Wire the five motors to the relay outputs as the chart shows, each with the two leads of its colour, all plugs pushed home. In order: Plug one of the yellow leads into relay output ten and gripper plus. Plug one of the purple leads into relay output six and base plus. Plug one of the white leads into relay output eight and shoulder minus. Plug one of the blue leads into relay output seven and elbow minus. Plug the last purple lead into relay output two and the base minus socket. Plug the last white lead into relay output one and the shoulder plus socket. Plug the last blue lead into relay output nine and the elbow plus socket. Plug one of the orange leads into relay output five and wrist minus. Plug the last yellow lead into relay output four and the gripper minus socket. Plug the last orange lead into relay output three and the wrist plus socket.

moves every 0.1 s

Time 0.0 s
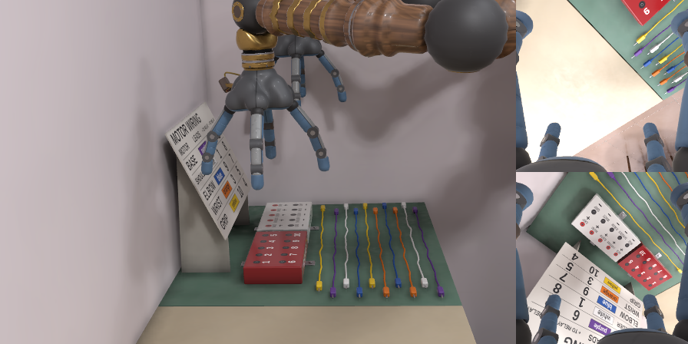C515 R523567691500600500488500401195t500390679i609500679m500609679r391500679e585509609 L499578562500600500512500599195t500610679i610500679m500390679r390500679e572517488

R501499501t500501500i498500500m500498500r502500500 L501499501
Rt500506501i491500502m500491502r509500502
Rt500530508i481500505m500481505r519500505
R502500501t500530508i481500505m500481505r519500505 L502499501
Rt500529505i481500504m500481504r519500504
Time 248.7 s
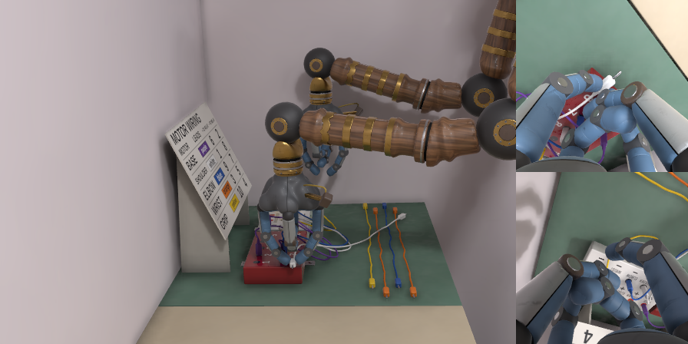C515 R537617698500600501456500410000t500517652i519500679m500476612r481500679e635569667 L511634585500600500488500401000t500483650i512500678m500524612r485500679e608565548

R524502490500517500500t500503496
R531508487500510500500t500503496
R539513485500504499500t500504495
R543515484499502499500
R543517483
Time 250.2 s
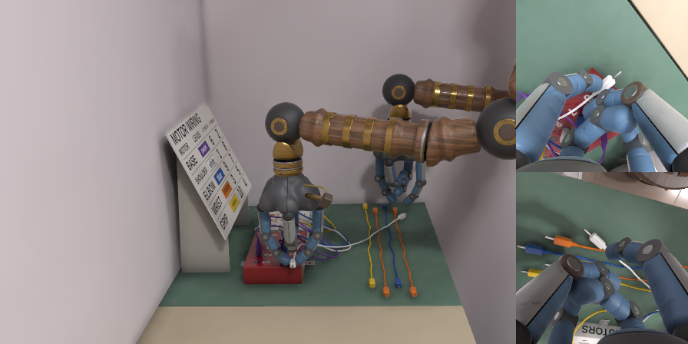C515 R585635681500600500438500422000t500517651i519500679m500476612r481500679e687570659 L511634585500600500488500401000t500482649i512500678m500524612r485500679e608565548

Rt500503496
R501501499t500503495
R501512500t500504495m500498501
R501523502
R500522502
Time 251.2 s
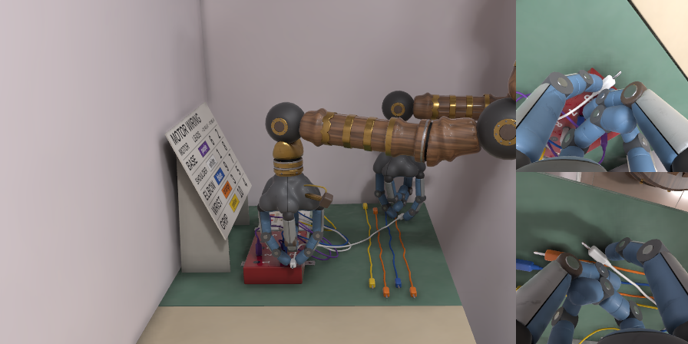C515 R585646681501600500438500422000t500517652i519500679m500476612r481500679e687570659 L511634585500600500488500401000t500483649i512500678m500524612r485500679e608565548

Rt500503498
Rt500504497
Rt500504495i495500499r505500499
Rt500503496
Rt500503496i495500499r505500499
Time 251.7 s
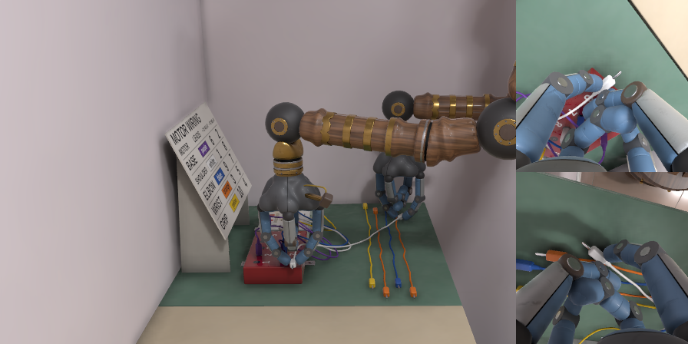C515 R585646681500600500438500422000t500517651i515500678m500476612r484500678e687570659 L511634585500600500488500401000t500482649i512500678m500524611r485500679e608565548

Rt500503495i494500498r506500498
Ri494500498r507500498
Ri494500498
Rt500503497i493499498r508500497
Ri493499497
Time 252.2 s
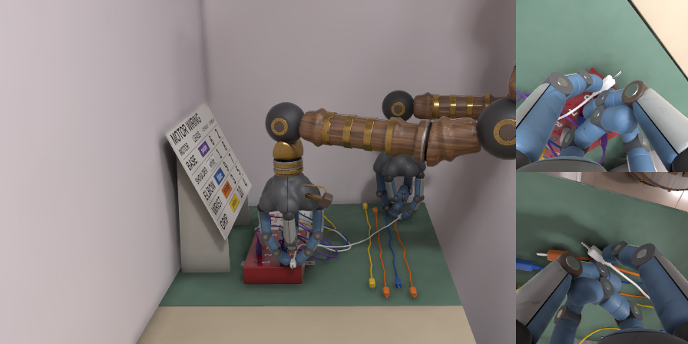C515 R585645681500600500438500422000t500517649i514500679m500476612r487500679e687570659 L511634585500600500488500401000t500483650i512500678m500525611r485500679e608565548

hold
Rt500503498i492500496
hold
hold
R501497499
R500491500
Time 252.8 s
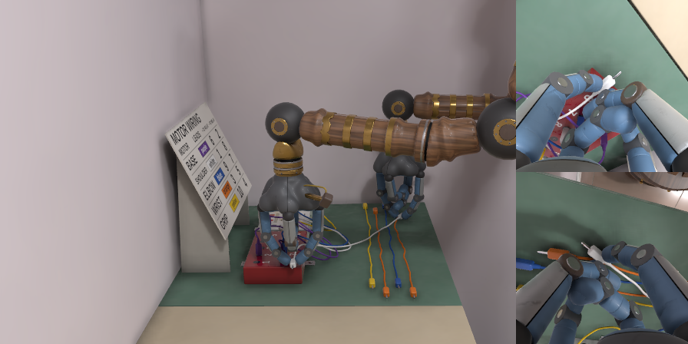C515 R585645681500600500438500422000t500517651i514500679m500476612r486500679e687570659 L511634585500600500488500401000t500483649i512500678m500524611r485500679e608565548

R494478503500499500500
R486466506500497500500
R476466510500493500500
R468472513500490500500
R464475514500490500500
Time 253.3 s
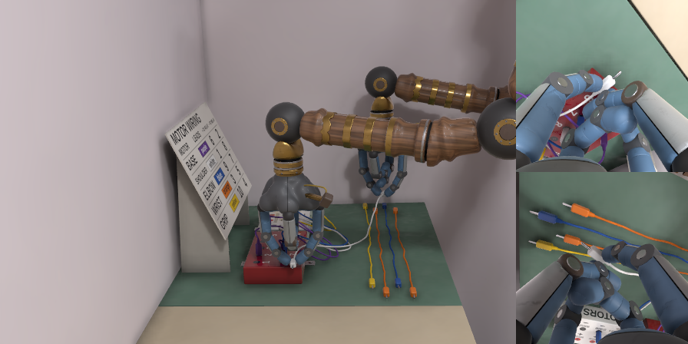C515 R573629686500600500448500415000t500517651i514500679m500476612r486500679e676572661 L511634585500600500488500401000t500482650i512500678m500525611r485500679e608565548

R464475515500490500500
R464475515500490500500
R464477515501490500500
R462482516501490500500
R460488516501489500500 L501499499
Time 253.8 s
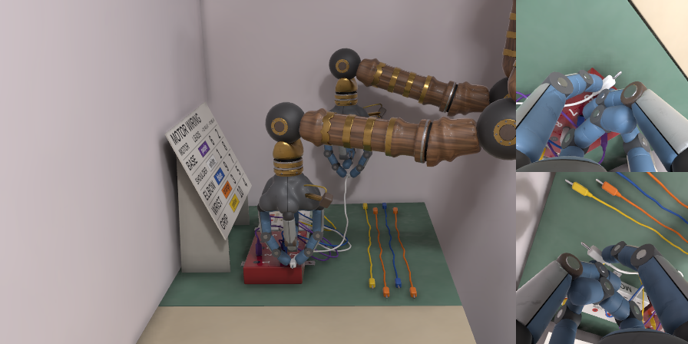C515 R551618694500600500465500406000t500517651i514500679m500476611r486500679e651572664 L511634585500600500488500401000t500483649i512500678m500524612r485500679e608565548

R458494517500488500500
R458498517500489500500
R459502516501488501500
R462507514501488501500
R473521509501493501500
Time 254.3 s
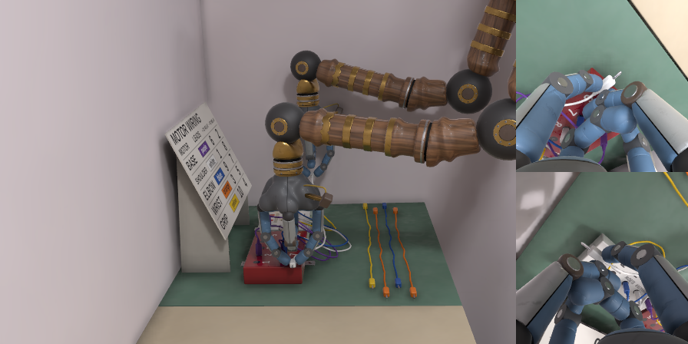C515 R528620703501600500487500401000t500517651i513500679m500476612r486500679e627566669 L511634585500600500488500401000t500482649i512500678m500524611r485500679e608565547

R484534502
R494534498
R499525497
R501513498
R502504499500500501500
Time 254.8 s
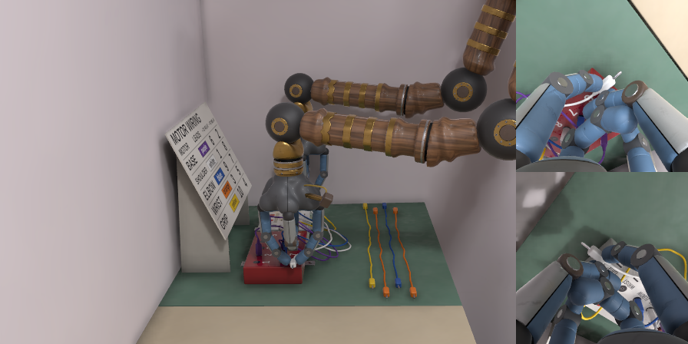C515 R525633703501600500488501401000t500517651i513500679m500476612r486500679e624565669 L511634585500600500488500401000t500483650i512500678m500525611r485500679e608565547

hold
R501499499
hold
hold
R501505501 L501505500
R501511502 L501511499
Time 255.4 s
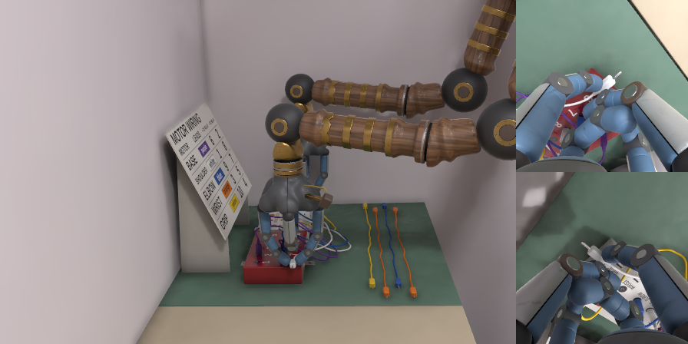C515 R525634703500600500488500401000t500517651i513500679m500476612r486500679e624565669 L511635585500600500488500401000t500482649i512500678m500524611r485500679e608565548

R502510502 L501510498
R502506501 L501506498
R502506501 L501506498
R501506501 L501507497
R501506500 L500507497
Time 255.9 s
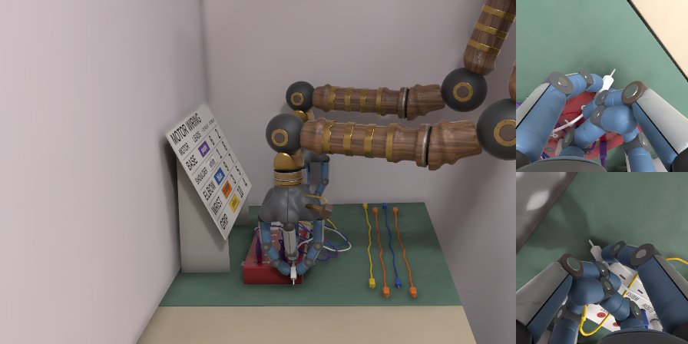C515 R525639704500600500488500401000t500517651i513499679m500476612r486500679e624565670 L511639584500600500488500401000t500482650i512501678m500525611r485501679e608565547

R501504500 L500505498
R501498500 L501498498
R501491500 L501491498
R501484498 L501483501
R501477495500501501500 L502477504501499500500
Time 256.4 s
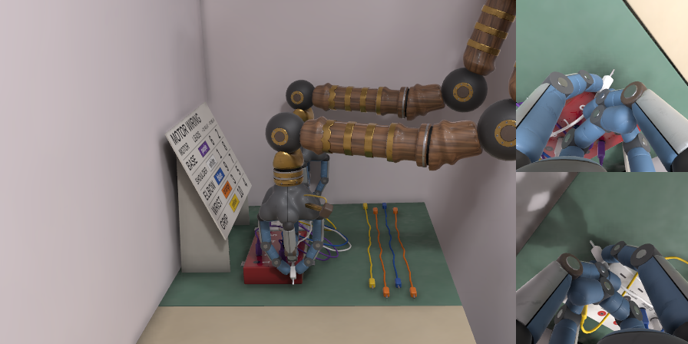C515 R525637704500600500488500401000t500517651i514499679m500476611r486500679e624565670 L510637583500600500488500401000t500483649i512500678m500524611r485500679e609565547

R501466489497505502500 L504470508505494501500
R502458483493509504500 L506466510508489502500
R502457479491511505500 L508464511510487503500
R500461477491512504500 L507466511511487502500
R492474477490513504500 L500472510511487502500
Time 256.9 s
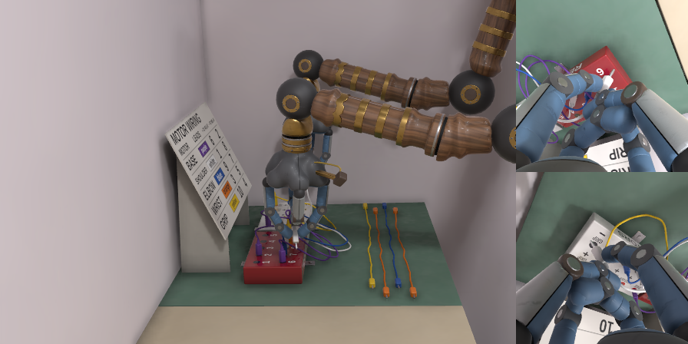C515 R525616695492599490472488405000t500517651i514499679m500476612r486500679e628566668 L513619590494599514507514401000t500482649i512500678m500524611r485500679e615567547

R485488478489514505500 L494481508511487502500
R481496477489514506500 L489490506511486502500
R480499476490514506500 L485495505511486503500
R481500476490514506500 L484498503511487503500
R481499476490514506500 L483499502511487503500
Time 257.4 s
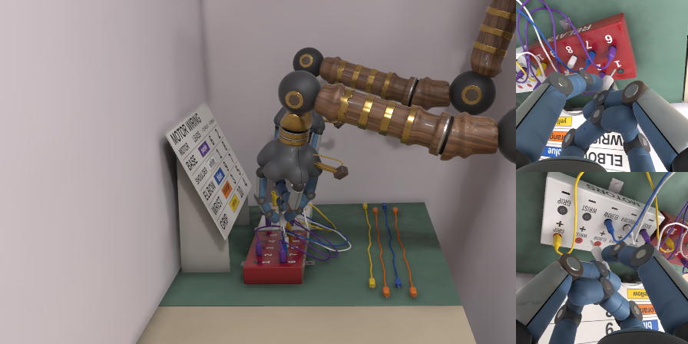C515 R516613683479595477452469418000t500517651i514499679m500476612r486500679e628567666 L506613593485594529528532410000t500482650i512500678m500525611r485500679e616568546

R481499475490514506500 L482500503511486503500
R481500475490514507500 L482501503511486503500
R481502477490514507500 L484503503511486504500
R483505479491513506500 L487506502510487504500
R487517483493510505500 L490518502507491503500
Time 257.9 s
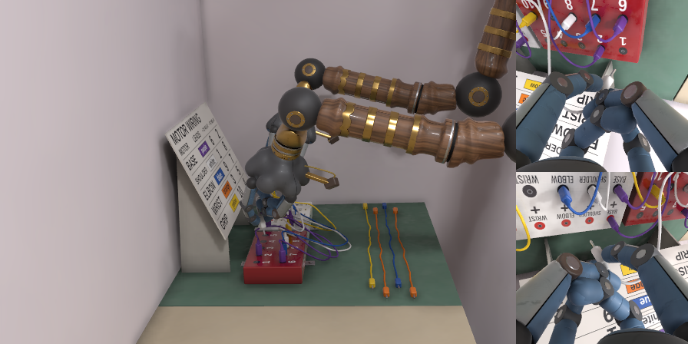C515 R503614668461586467436449443000t500517651i514499679m500476611r486500679e631568664 L495615596469585542549552430000t500483649i512500678m500524611r485500679e619568545

R491529487495506504500 L492530502504495502500
R496531494 L496531501502498501500
R500525498 L499524500
R502514500500501501500 L501513499
L502504499
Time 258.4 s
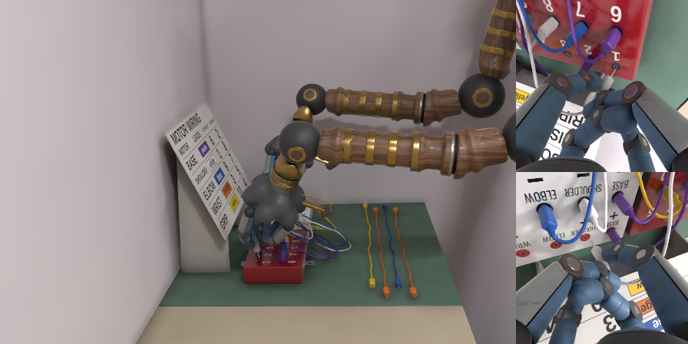C515 R500627664457583465435445449000t500517651i514499679m500476612r486500679e633568663 L492628596466583544551556434000t500482649i512500678m500524611r485500679e619568545

hold
L502499500
hold
hold
R503502502 L501502499504500503500
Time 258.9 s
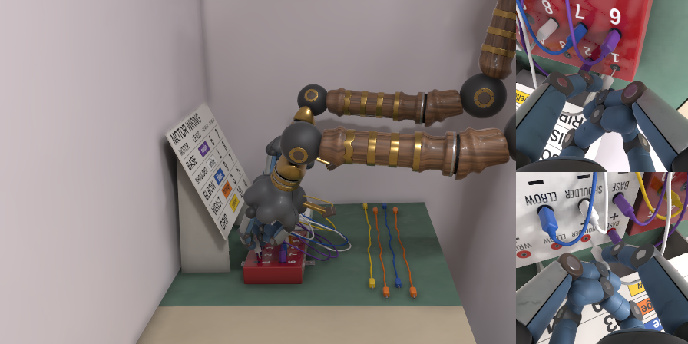C515 R501627665456583466435444449000t500517651i514499679m500476611r486500679e633568663 L493628596466583544551556434000t500483650i512500678m500524611r485500679e619568545

R504504504 L501505498508500506500
R503503503 L501505498506500505500
R499501500 L499502500
R497501500 L497501501
R497502500 L497502502
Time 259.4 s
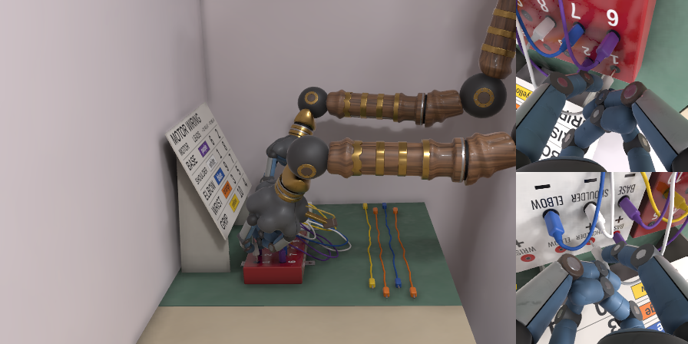C515 R501629666456583466435444449000t500517651i514499679m500476612r486500679e633568663 L492630596461577550547563439000t500482649i512500678m500524611r485500679e622569544

R498502500 L498501501
L500500500
R503500501 L504500497
R506501502501500499500 L507501495499500499500
R504501501504500495500 L505500497494500495500
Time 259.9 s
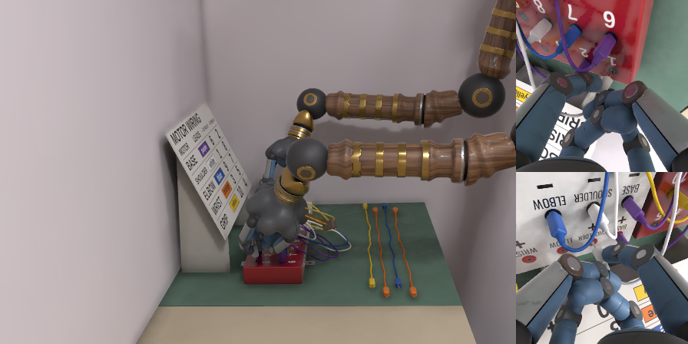C515 R501630666457583466434445449000t500518650i514500679m500476612r486501679e633568663 L492631595461578549548563438000t500482650i512500678m500525611r485499679e622569544

R500500499507500491500 L501499501488500491500
R498500498508500488500 L498499503485500489500
R498499498509500488500 L498499502485500489500
R498499498509500488500 L499499502485500488500
R499500498509500489500 L500499502486500489500
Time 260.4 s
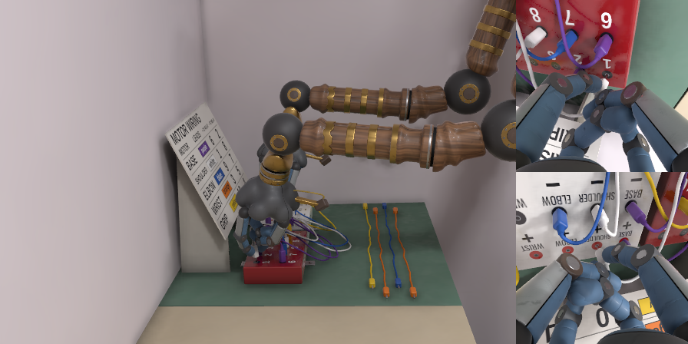C515 R500631666474594479426467442000t500518650i513500679m500476611r486501679e622564662 L492631596478593528558536426000t500482649i512499678m500524611r485498679e608565548

R500503499506500493500 L500501502491500493500
R501506499 L501504500496500498500
R503508500 L503506499
R503507500 L502506499
R502507501 L502506499
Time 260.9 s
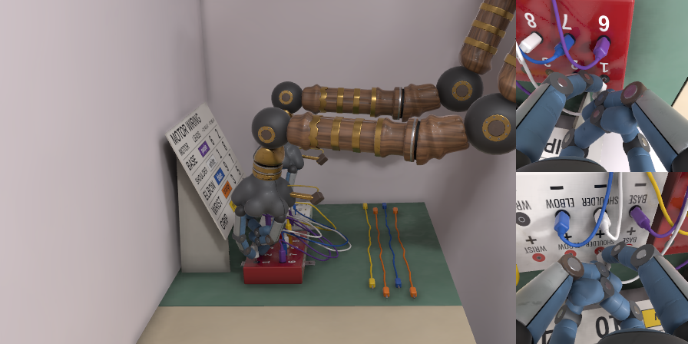C515 R501633666480597485424474440000t500518649i513500679m500476611r486501679e619563661 L492633596484597520559526424000t500482648i512500678m500524611r485499679e603562550

R502506501 L502505498
R503506501 L502505498
R504506501 L502504498
hold
hold
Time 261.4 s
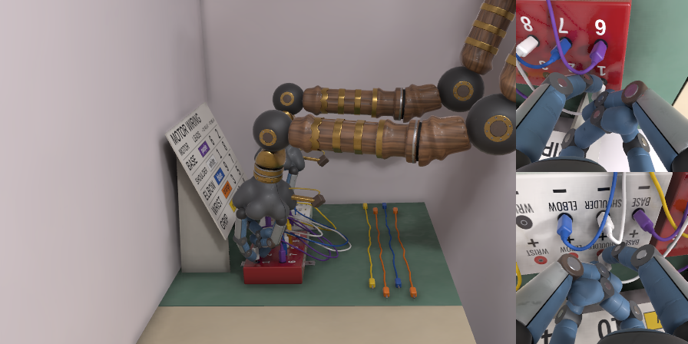C515 R501634667479597485424474440000t500519648i513501679m500476611r486502679e619563661 L492634595484597520559526424000t500482647i512499678m500525610r485499679e604563550

hold
hold
hold
Lt500505506i504500500r496500500
hold
Lt500504506i504500500r495500500
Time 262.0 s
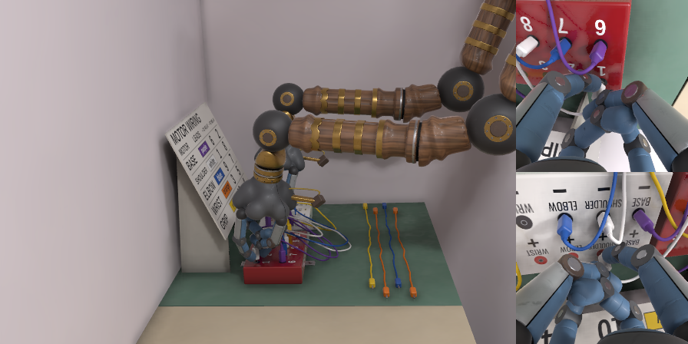C515 R501634667479597485424474440000t500518648i513501679m500476611r486502679e619563661 L492634595484597520559526424000t500483648i514499678m500525611r483499679e604563550

R502504500 Lt500503506i505500500r497500500
Lt500503506i505501501r499501500
Lt500503506
Lt500503506i502501501
Lt500504507i500500501
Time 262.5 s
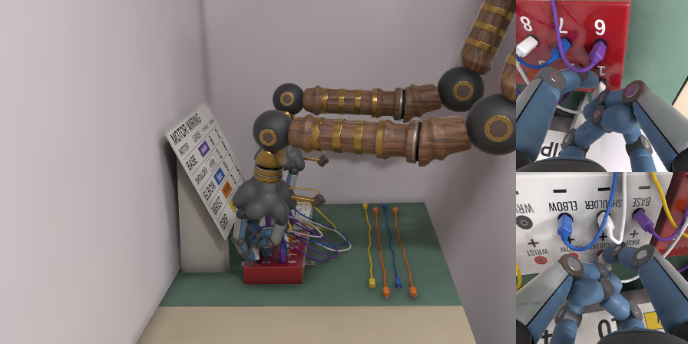C515 R501634667479597485424474440000t500519648i513501679m500476611r486502679e619563661 L492634595484597520559526424000t500483649i520500678m500525611r481499679e604563550

Lt500504507
L502503500500500499500t500504507
Lt500504508
L501504500t500504507
Lt500505504
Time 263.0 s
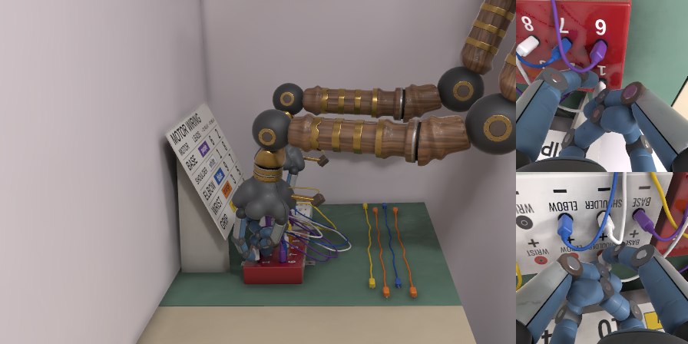C515 R501634667479597485424474440000t500518649i513501679m500476611r486502679e619563661 L492634595484597520559526424000t500483651i519500679m500524611r481499679e603563550

Lt500506504
Rt500495508i504500500r496500500 Lt500506504
Rt500495506 Lt500504504
Ri504500500r496500500 Lt500502504
Ri505500500r495500500
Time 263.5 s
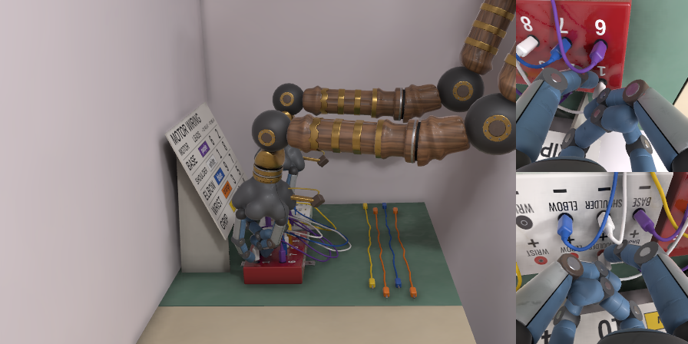C515 R501634667479597485424474440000t500517649i517501679m500476611r483502679e619563661 L492634595484597520559526424000t500484648i519500679m500525612r481499679e603563550

Ri503500501r497499501 Lt500502505
Rt500497505i502500500r498499500 Lt500502506
Rr500499500
Lt500503506
Rt500497506i500499500 Lt500503506
Rt500496506 Lt500503507
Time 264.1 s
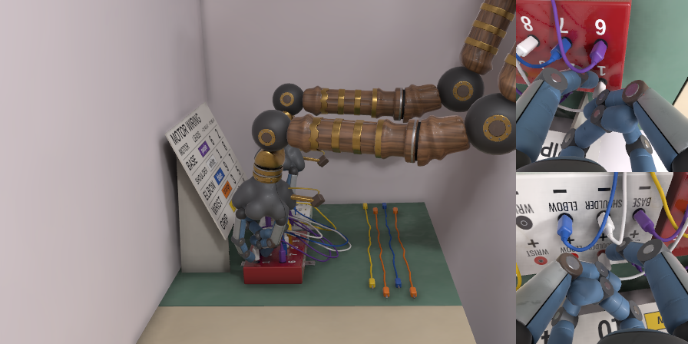C515 R501634667479597485424474440000t500517650i520500679m500475611r480501679e619563661 L492634595484597520559526424000t500483650i519500679m500525611r481499679e603563550

Rt500496506 Lt500504507
Rt500496506 Lt500506510
Rt500496507 Lt500509512
Rt500495509 Lt500511513
R502505500t500494510 L502507500t500513511
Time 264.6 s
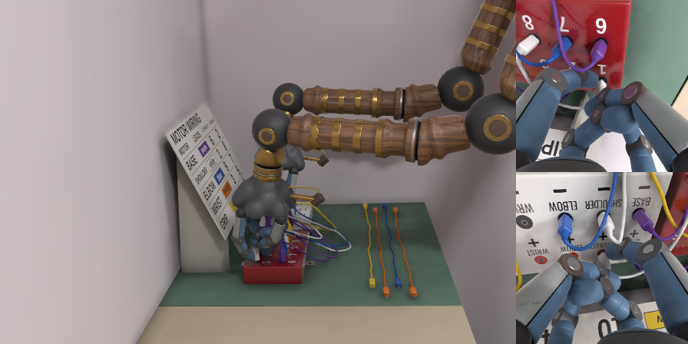C515 R501634667479597485424474440000t500517652i520500679m500476611r480501679e619563661 L492633595484597520559526424000t500485654i519500679m500524611r481499679e603563550

R502508500t500492509 L502510500t500513509
R501510499t500490508 L501511500t500512506
R501511498t500488507 L500510501t500511505
R501509499t500488506 L501510500t500508504
R503508501t500488507 L503508498t500505506
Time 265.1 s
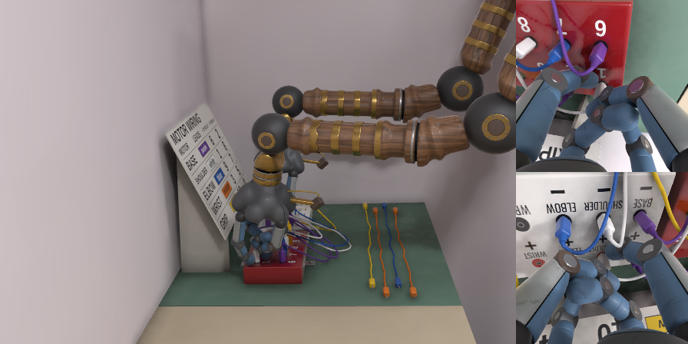C515 R501635666479597485424474440000t500514647i520500679m500475612r480501679e618563661 L492636595484597520559526424000t500488647i519499679m500526613r481499679e603562550

R504507502t500488510 L504507497t500503508
R505506502t500489513 Lt500502511i501502499r499501500
R504506501t500490517r500499500 Lt500500511i501504499r499503500
R503506500t500493516i501500501 L501506500t500500511i502506500r498504501
R502506500t500496514 Lt500503513i500502501
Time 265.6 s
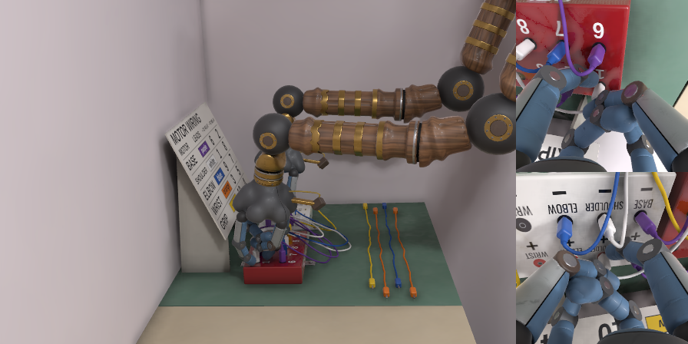C515 R501635667479597485424474440000t500515649i520500679m500475613r480500679e619563661 L493635595484597520559526424000t500482650i521502678m500524613r480502679e603563550

R501505499t500496513 L500505501t500508515i500499500r500499500
R501495499t500493515i499500500 L500495501t500514518i499498500
R502483499t500489516 L501484501t500519520
R505474500t500492510 L505476500t500516515
R509470500t500497504 L509472498t500504504
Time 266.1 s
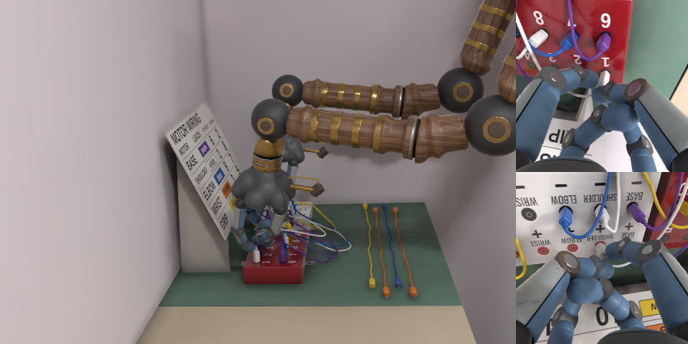C515 R502627667480597485424475441000t500507666i520500679m500475613r480500679e620564661 L493627595485597520560525424000t500498671i520500679m500526613r480501679e604563550

R512474498t500502499 L513475497t500496497
R513482497 L513482498t500493494
R508491498 L508491499
hold
hold
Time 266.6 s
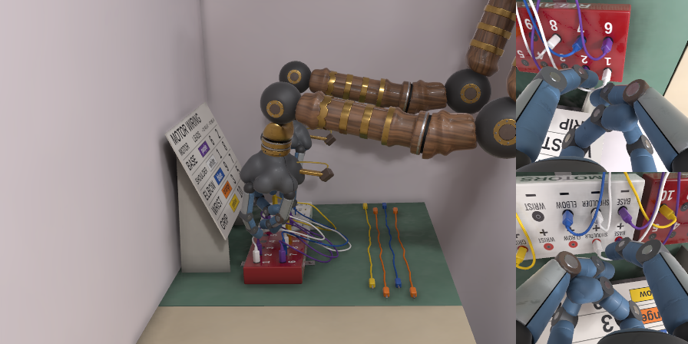C515 R506620666480597485424474440000t500508665i520500679m500475613r480500679e623565661 L497621594484597520559526424000t500493666i520500679m500525613r480501679e607564549

Lt500497497
Lt500496495
hold
R503499500 Lt500496495
hold
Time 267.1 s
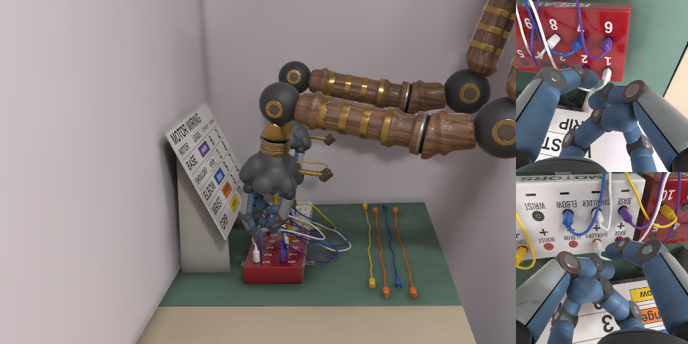C515 R506620666480597484424474441000t500508665i520500679m500475613r480500679e623565661 L497621595484597520559526424000t500490661i520500679m500525613r480501679e607564549

hold
L501499500t500498498
hold
Lt500499499
R507498502502496498500 L506499498499503500500t500499500
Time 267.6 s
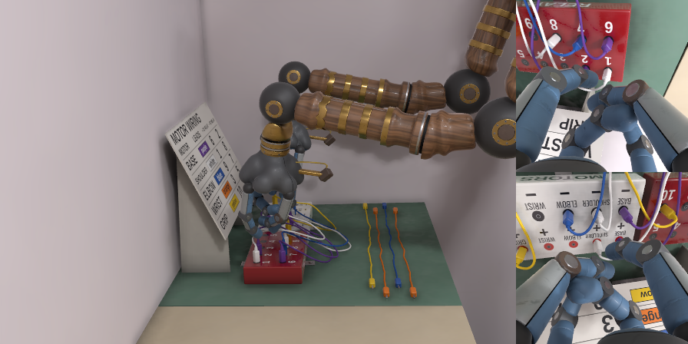C515 R506621666480597485424475440000t500508665i520500679m500475613r480500679e623565661 L497620595485597520559525423000t500489659i520500679m500525613r480501679e607564549

R516497506506491496500 L515498496497510500500
R522496509509487495500 L521497495496514499500t500500501
R525496509510485494500 L522497495495515499500
R525497509510485494500 L522497495495515499500t500500501
R524498510510486494500 L522497495495515498500t500500501
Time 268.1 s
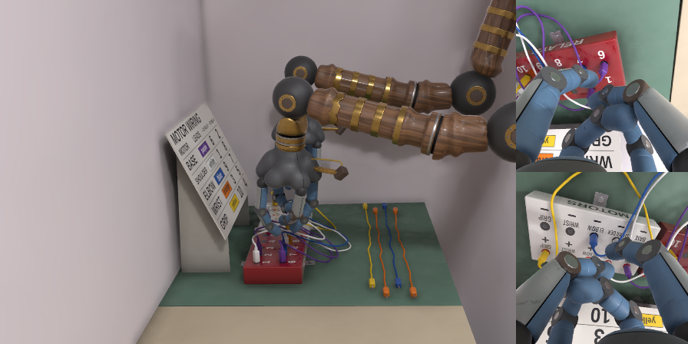C515 R519619672491600498441493420000t500508665i520500679m500475613r480500679e626566662 L509619592491598516537518409000t500490662i520500679m500525613r480501679e613566548

R524498510510486494500 L521497495495515498500t500499500
R524497509510486494500 L521497495495515498500t500497496
R524497509510486493500 L522498495495515498500
R524497509510485493500 L522497495495515499500t500497496
R524498510510485494500 L522498495495514499500
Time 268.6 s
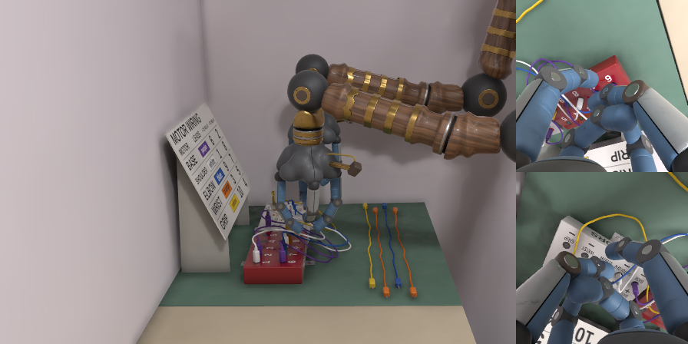C515 R532618679500599516466515407000t500508665i520500679m500475613r480500679e633568662 L521618589496600508509508401000t500489660i520500679m500525613r480501679e618568547

R525500509510486494500 L522499495495514498500
R528502511509488495500 L525502495495513498500
R534508514506492496500 L531507493496509499500
R540513517503495498500 L536511491498505500500t500499500
R543516519502497499500 L539515491499504500500
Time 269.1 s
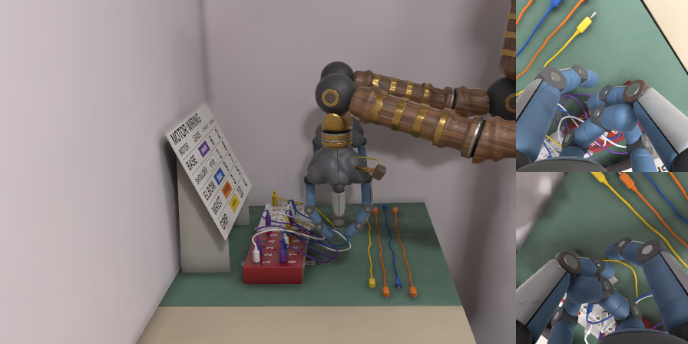C515 R550622687503596527484527405000t500508665i520500679m500475613r480500679e648571662 L537622585499600502491502400000t500489660i520500679m500525613r480501679e631571546

R543518519502498499500 L539518490499503499500
R542519519502498499500 L538519490499502499500t500500501
R542519519502498499500 L537519490499502500500
R542519519502498499500 L538519490499502500500t500500501
R538516517502498499500e534498502 L534516491499502500500t500500501
